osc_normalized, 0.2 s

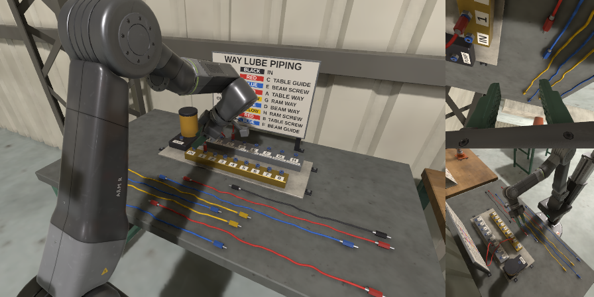R 578 103 963, -5 65 -76, -92 -32 -22, 44. Base. Camera 27 -307 1356, 74 42 -53, 49 -87 0

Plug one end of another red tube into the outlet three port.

[-0.087, 0.001, -0.118, 0.131, 0.140, -0.136, 0.20, 0.000, 0.000, 0.000]
